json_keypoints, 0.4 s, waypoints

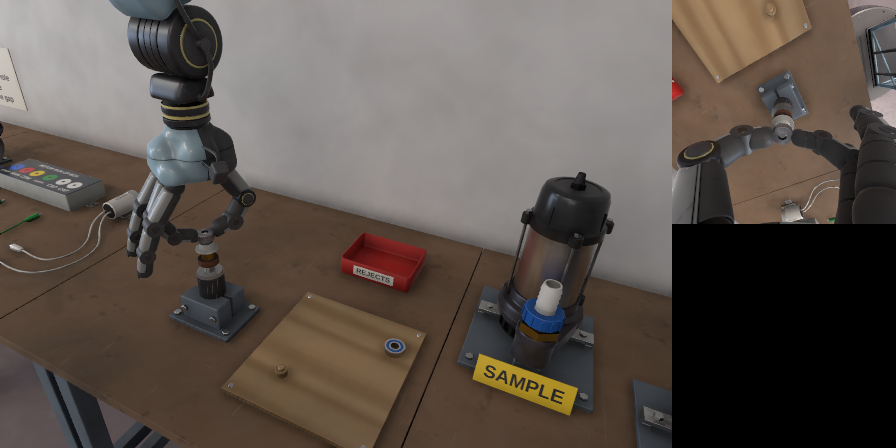R 490 -103 915, 0 0 -100, -89 45 0, 20, tips 0 -24 157, 30 95 176, 0 19 159, -30 95 176. Camera 83 -557 1274, 76 42 -50, 50 -87 3
{"arm": {"points": [489.9, -102.9, 1035.5, 508.1, -112.0, 915.5, 472.4, -94.2, 915.4], "thumb": [0.0, -24.3, 157.2], "index": [30.3, 94.6, 176.4], "middle": [0.0, 18.9, 159.2], "ring": [-30.3, 95.4, 176.4]}}

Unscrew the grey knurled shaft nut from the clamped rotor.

{"arm": {"points": [489.3, -101.9, 1034.0, 501.2, -107.0, 914.0, 477.9, -97.3, 913.9], "thumb": [0.0, -17.0, 154.4], "index": [30.3, 94.1, 176.8], "middle": [0.0, 6.8, 153.7], "ring": [-30.3, 94.9, 176.6]}}
